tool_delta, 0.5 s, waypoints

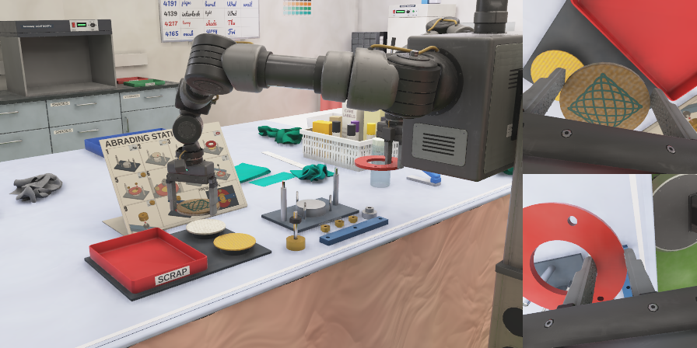R 391 424 1577, 0 100 0, 62 0 -78, 35. L -182 462 1313, 1 100 0, -93 1 37, 104. Base. Camera 596, 0 28 96, 100 2 0

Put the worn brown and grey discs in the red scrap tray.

R500500499501500500488 L628569532499500500488 B500500500
